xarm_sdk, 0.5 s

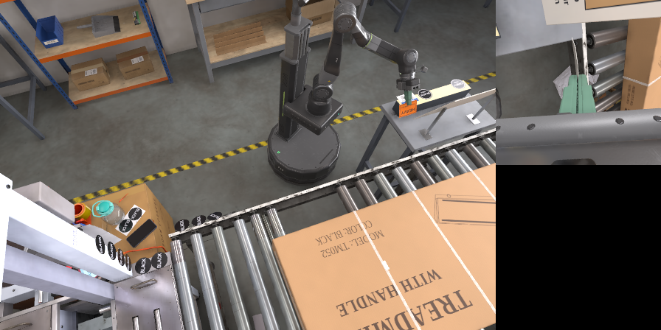R 502 90 958, 53 -29 -80, 69 -39 61, 0. Base. Camera 664 -1189 2158, -38 34 -86, 74 67 -6
arm.set_servo_cartesian([501.8, 90.4, 958.4, 142.7, -0.3, 60.6])
arm.set_gripper_position(0)
base.move(0.0, 0.0, 0.0)

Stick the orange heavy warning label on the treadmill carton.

arm.set_servo_cartesian([536.6, -16.7, 964.6, 142.6, -0.1, 60.4])
